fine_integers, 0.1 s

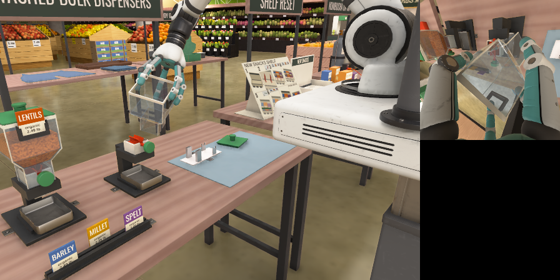R 614 159 291, -4 52 -86, -81 -52 -27, 113, tips 0 -63 150, 86 -28 147, 38 54 150, -37 54 150, -86 -28 147. Base. Camera -146 694 480, 66 -66 -36, -71 -71 -1
61367,15873,29065,-23694,11888,3872,11304,0,-6284,15003,8562,-2771,14682,3773,5387,15027,-3661,5366,15015,-8597,-2759,14693,0,0,0

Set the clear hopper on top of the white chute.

62067,17065,29843,-22283,13193,4808,9796,0,-4770,14929,8505,-2816,14704,3477,4583,15049,-3230,4163,15020,-8592,-2748,14699,21,3,-2
